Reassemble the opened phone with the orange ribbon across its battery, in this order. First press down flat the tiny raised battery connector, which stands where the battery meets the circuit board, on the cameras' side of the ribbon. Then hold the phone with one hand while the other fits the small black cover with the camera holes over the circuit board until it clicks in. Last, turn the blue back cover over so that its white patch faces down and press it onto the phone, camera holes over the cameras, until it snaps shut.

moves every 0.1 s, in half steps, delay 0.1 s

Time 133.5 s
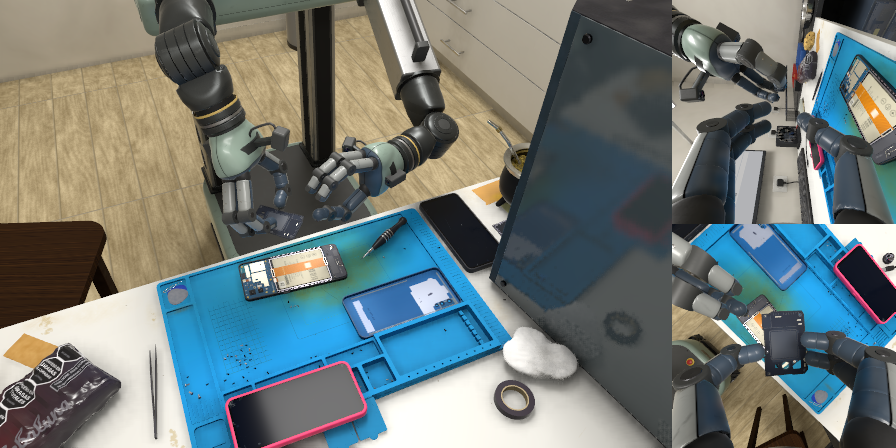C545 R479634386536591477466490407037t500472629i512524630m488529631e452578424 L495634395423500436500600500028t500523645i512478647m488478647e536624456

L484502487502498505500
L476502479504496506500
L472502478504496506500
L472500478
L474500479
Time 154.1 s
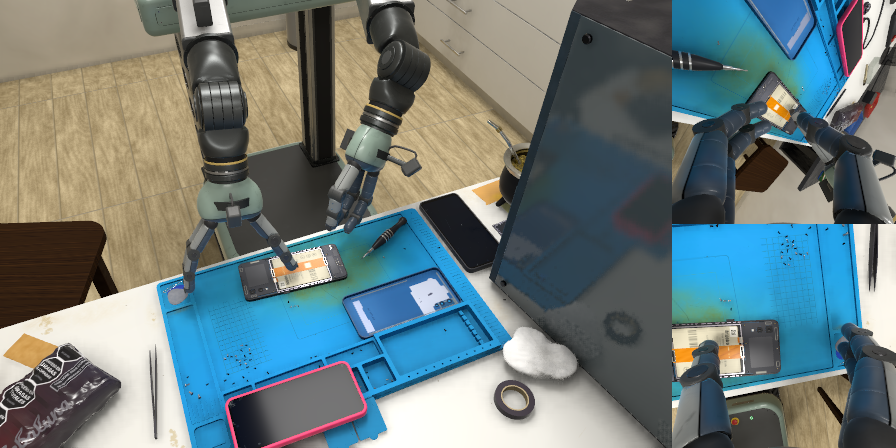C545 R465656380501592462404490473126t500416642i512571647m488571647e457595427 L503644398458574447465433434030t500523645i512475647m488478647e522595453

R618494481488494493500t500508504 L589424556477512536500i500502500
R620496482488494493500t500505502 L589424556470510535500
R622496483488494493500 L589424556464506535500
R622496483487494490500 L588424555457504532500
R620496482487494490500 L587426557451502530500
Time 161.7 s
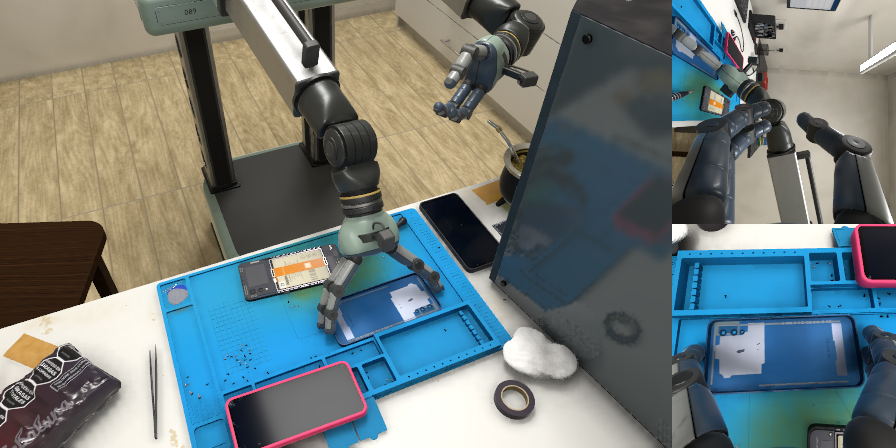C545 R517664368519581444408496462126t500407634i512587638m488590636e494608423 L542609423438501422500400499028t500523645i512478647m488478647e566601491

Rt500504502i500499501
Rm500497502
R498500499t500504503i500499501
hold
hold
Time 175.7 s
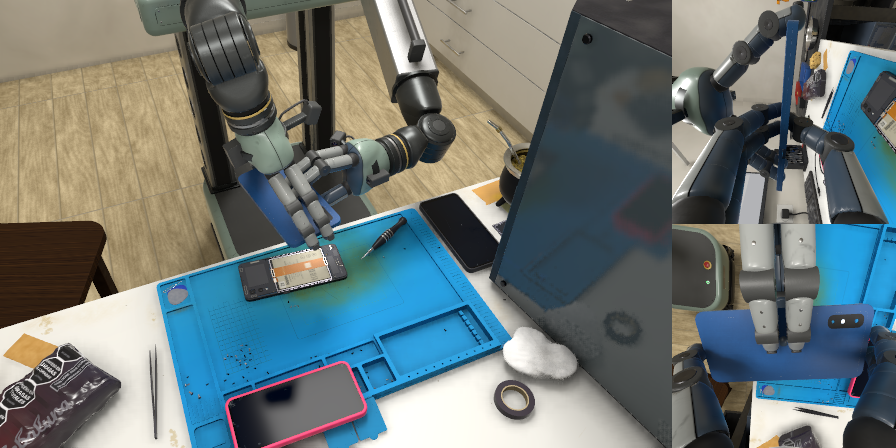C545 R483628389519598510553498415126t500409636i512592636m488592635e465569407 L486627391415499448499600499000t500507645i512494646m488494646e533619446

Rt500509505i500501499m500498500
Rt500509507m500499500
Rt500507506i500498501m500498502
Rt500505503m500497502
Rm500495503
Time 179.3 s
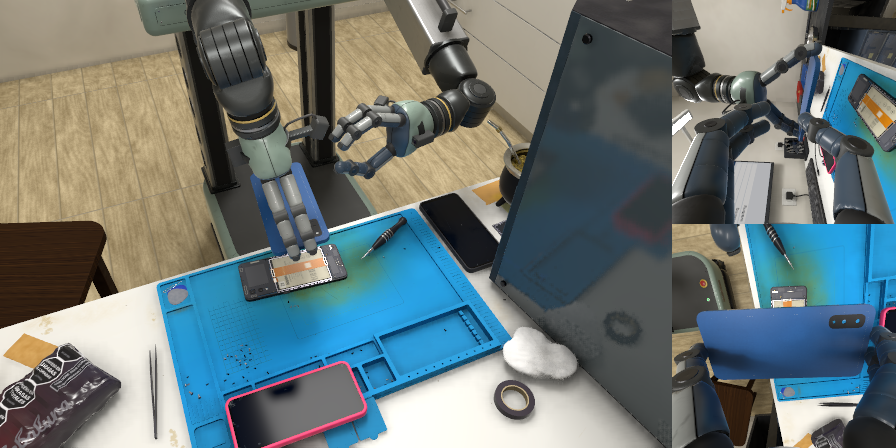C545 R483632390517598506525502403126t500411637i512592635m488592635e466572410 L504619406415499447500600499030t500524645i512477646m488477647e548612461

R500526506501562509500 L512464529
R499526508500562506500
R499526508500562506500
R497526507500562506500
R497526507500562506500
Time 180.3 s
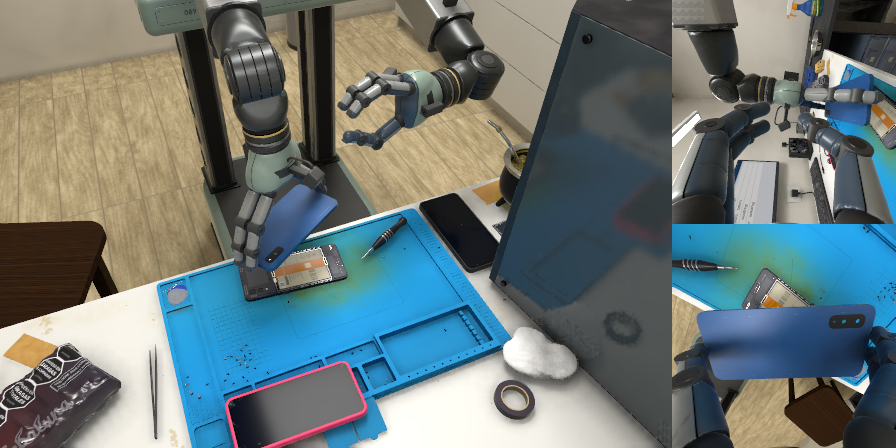C545 R482644392508600495440501420126t500411637i512592635m488592635e469581419 L506612412415499448499600499030t500524645i512477646m488477647e550606467

R497526507496562500500
R497526507494562500500
R500528506494560498500
R498530506494554498500
R498536506496542498500
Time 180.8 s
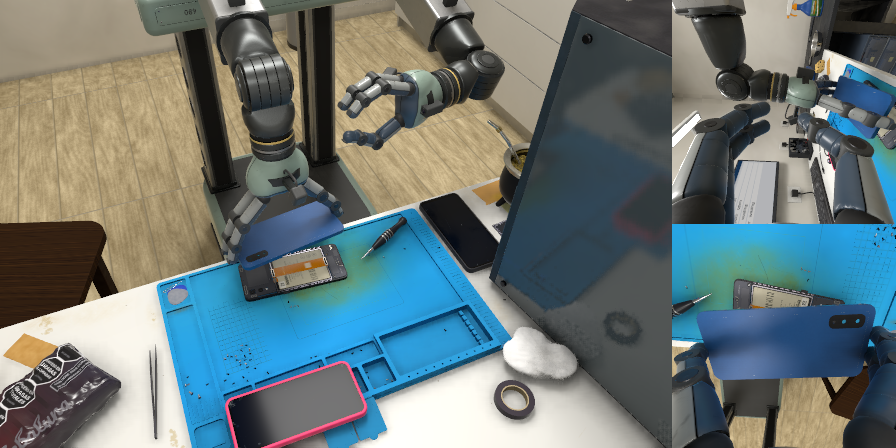C545 R481650393505599489411499454126t500411637i512592635m488592635e470586423 L506612412415499448499600499030t500524645i512477646m488477647e550606467

R498540504498528499500
R501548503
R500540500
R500526500
R499510502
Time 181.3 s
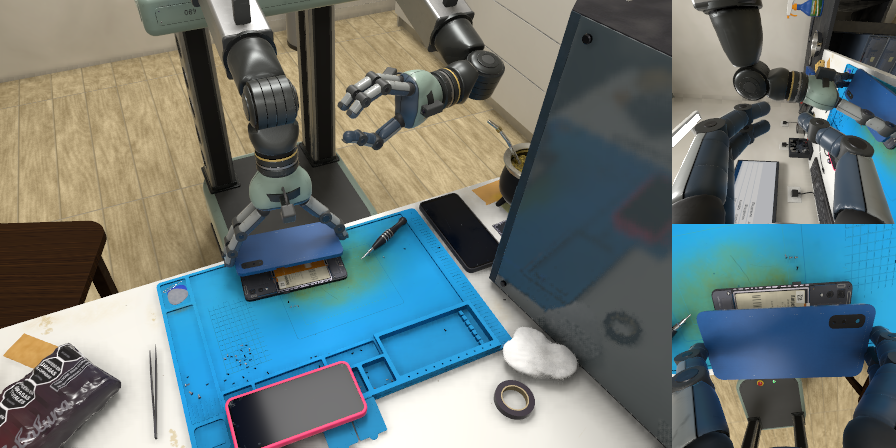C545 R481659394503599487404499473126t500411637i512592635m488592635e471594425 L506612412415499448499600499030t500524645i512477646m488477647e550606467

hold
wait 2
R500498500
R502498496
R503500493
R505502489502500501500
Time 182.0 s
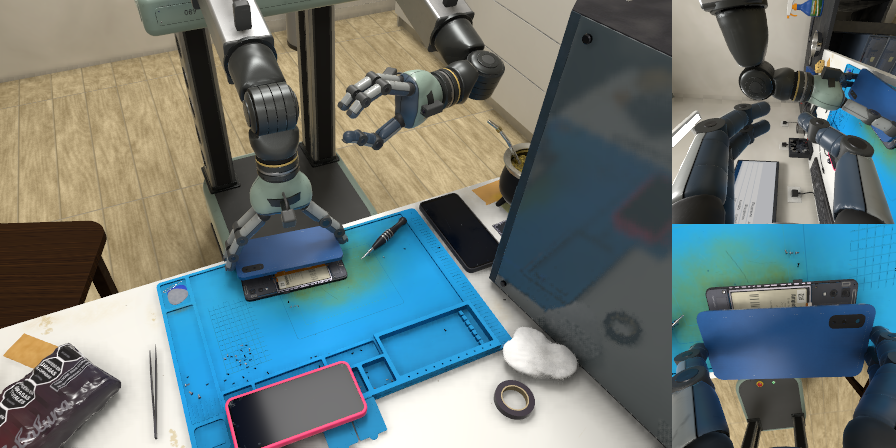C545 R481660394503599487404499473126t500411637i512592635m488592635e471595425 L506612412415499448499600499030t500524645i512477646m488477647e550606467

R505502487
R505502487
R505502489502500501500
R505502489
R505502489504498500500
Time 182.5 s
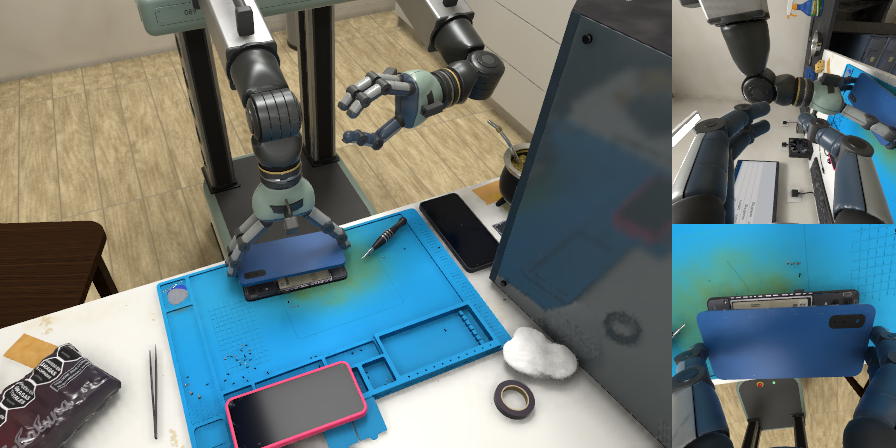C545 R482661391503599488404499473126t500411637i512592635m488592635e472596422 L506612412415499448499600499030t500524645i512477646m488477647e550606467

R505502489
R503502486
R505502489502500501500
R505502489
R503504493
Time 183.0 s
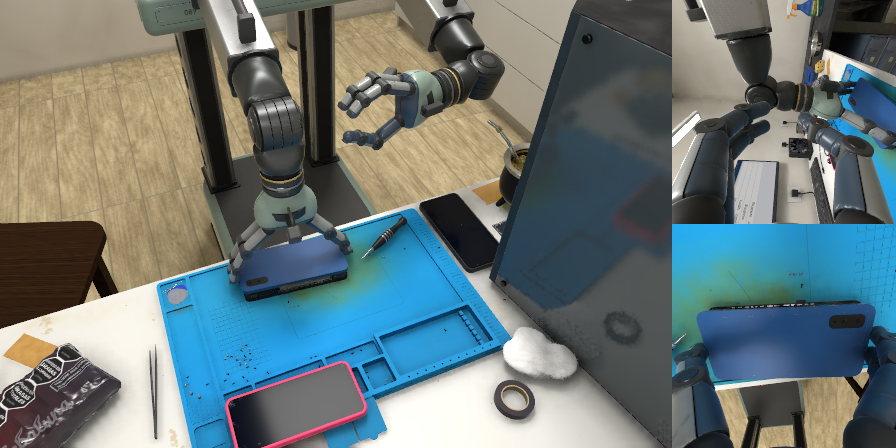C545 R483662389503599490404500472126t500411637i512592635m488592635e473596418 L506612412415499448499600499030t500524645i512477646m488477647e550606467

R502504496
R500506500
R500506500
R500506500
R500506500
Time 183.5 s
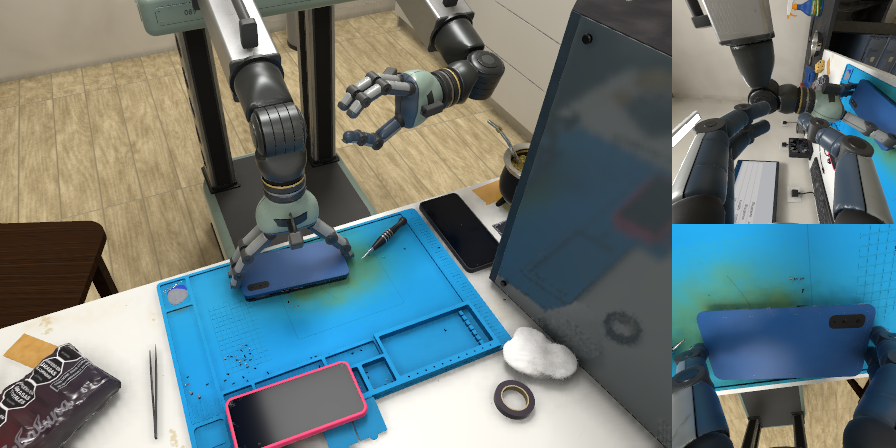C545 R483663388502600490404500472126t500411637i512592635m488592635e474598417 L506612412415499448499600499030t500524645i512477646m488477647e550606467

R499506502
R499506502
R499506502
R500508500
hold
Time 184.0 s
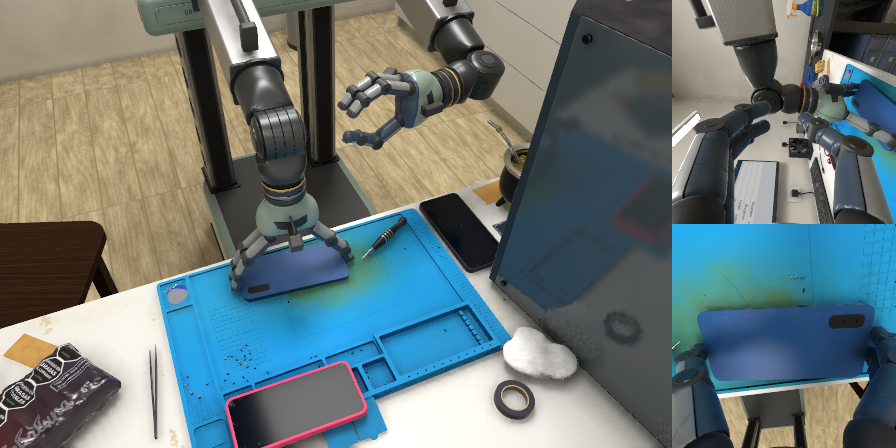C545 R483665388503599490404500472126t500411637i512592635m488592635e473599417 L506612412415499448499600499030t500524645i512477646m488477647e550606467

R500498500
hold
hold
hold
hold
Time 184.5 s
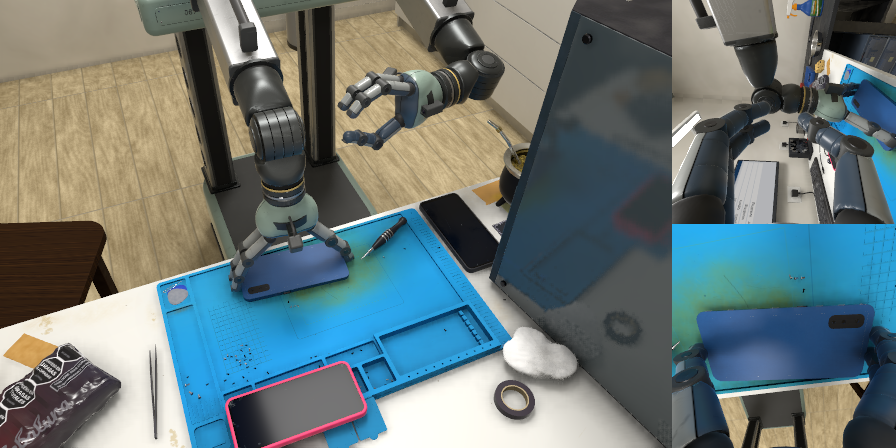C545 R483665388503599490404500472126t500410637i512592635m488592635e473599417 L506612412415499448499600499030t500524645i512477646m488477647e550606467

hold
Rt500503502
Rt500501501i500499501m500499501
Rt500499499i500501499m500501499
Rt500497497i500504498m500504498
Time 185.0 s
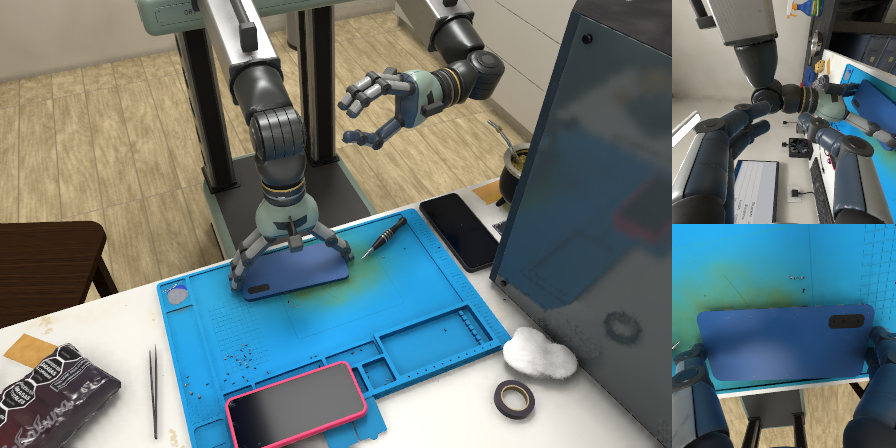C545 R483665388503600490404500472126t500410637i512592635m488592635e473599417 L506612412415499448499600499030t500524645i512477646m488477647e550606467

Rt500495496i500506497m500506497
Rt500492493i500505497m500506497
Rt500495495i500501499m500501499
Rt500498497
Rm500498501
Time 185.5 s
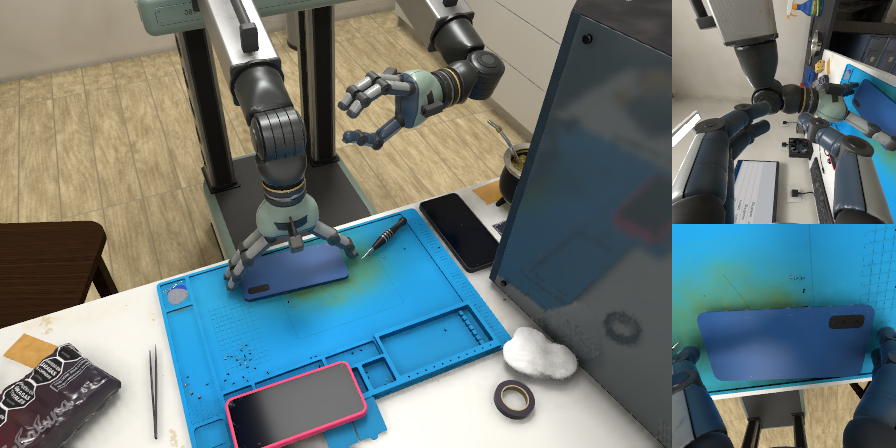C545 R483665388502600490404500472126t500403630i512597632m488598632e474599417 L506612412415499448499600499030t500524645i512477646m488477647e550606467

Rt500500501
R500496500
R500488500
R499476502
R499468502
R499468502
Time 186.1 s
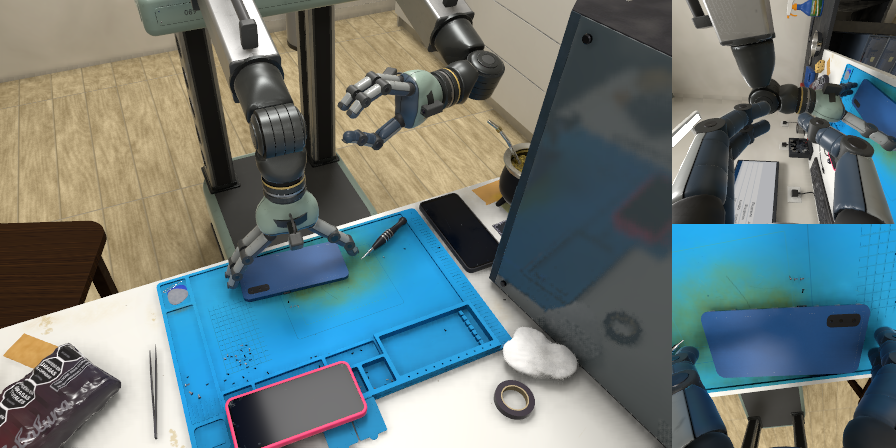C545 R483663388502600490404500472126t500403630i512596633m488596632e474598417 L506612412415499448499600499030t500524645i512477646m488477647e550606467

R500476500
hold
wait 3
Rt500501501i500500501m500499501
Rt500506505i500494505m500494505
Rt500514510i500486510m500486510
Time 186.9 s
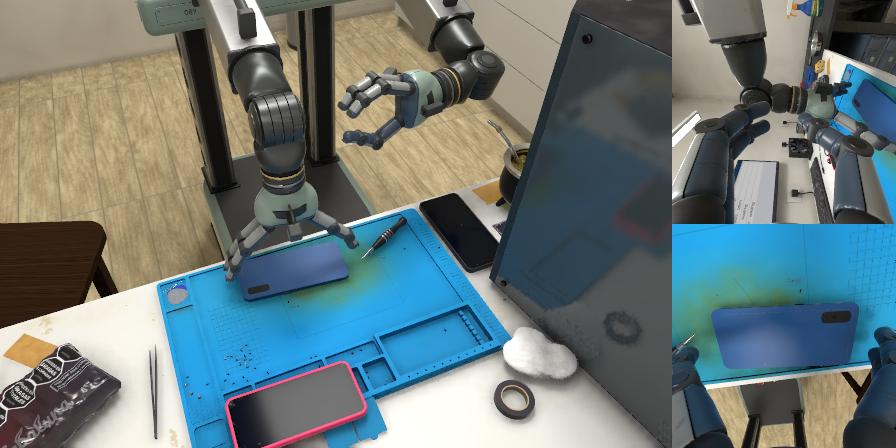C545 R483659388502600490404500472126t500403631i512596632m488596633e473594417 L506612412415499448499600499030t500524645i512477646m488477647e550606467

Rt500519513i500481512m500481512
Rt500516510i500483509m500483509
Ri500489506
hold
Ri500498501m500499501
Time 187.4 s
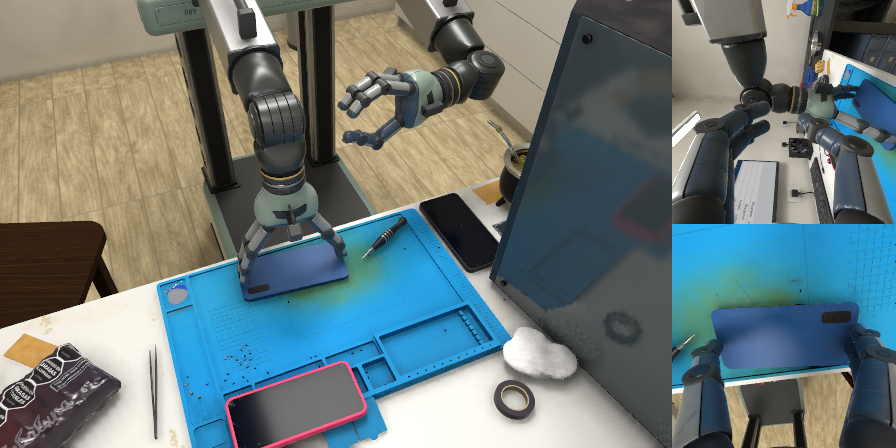C545 R483659388502600490404500472126t500423645i512576645m488575645e473594417 L506612412415499448499600499030t500524645i512477646m488477647e550606467

hold
R501500498m500500501
R499506491499500502500
R498512488
R499516491
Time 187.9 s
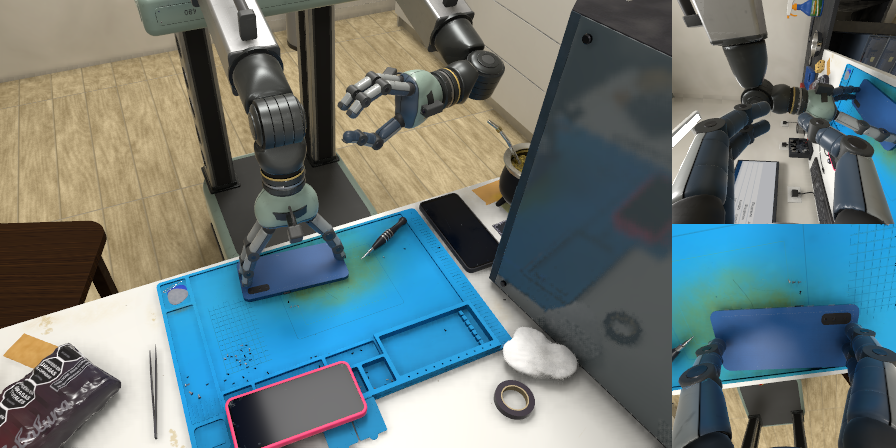C545 R483660387502599490404499472126t500425645i512574647m488575647e474595416 L506612412415499448499600499030t500524645i512477646m488477647e550606467

R500518496m500499500
R499520497
R499522497t500502501
R499524497m500498501
R499524497
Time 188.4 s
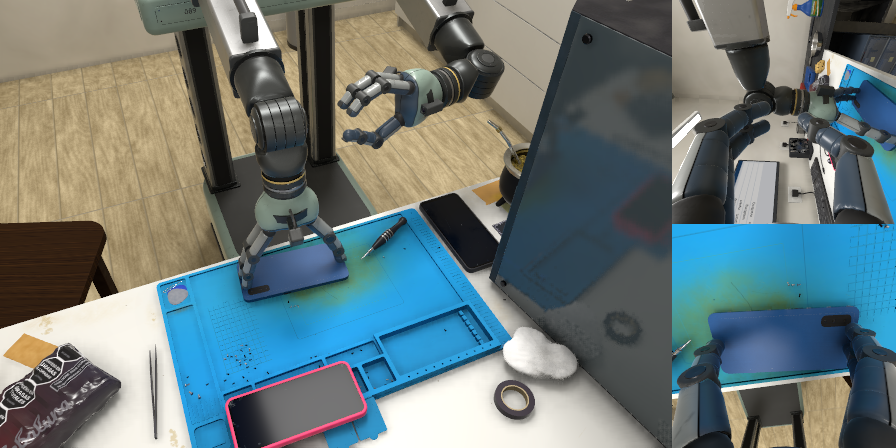C545 R483660386502599490404499472126t500423645i512574647m488575646e474596415 L506612413415499448499600499030t500524645i512477646m488477647e550606467

R499524497t500503502
R499526497m500497501
Rt500504502
hold
Rm500496502
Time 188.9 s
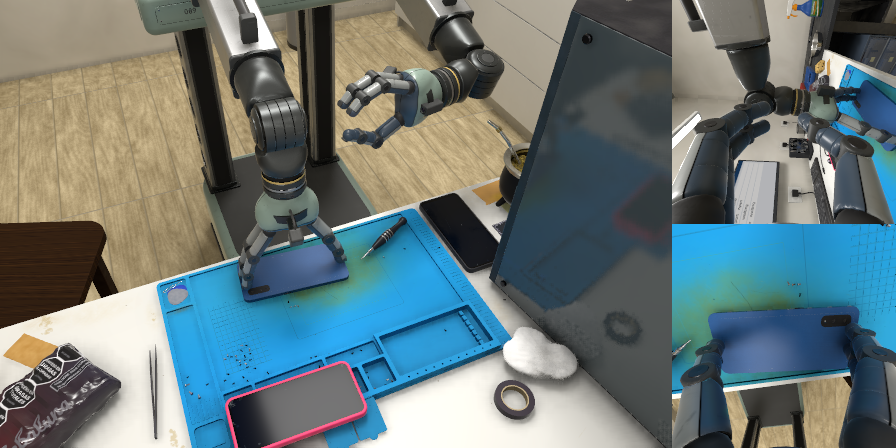C545 R483661387502599490404499472126t500424645i512574647m488576646e474596415 L506612413415499448499600499030t500524645i512477646m488477647e550606467

Rt500504502
hold
Rt500505502m500495503
hold
Rm500494503
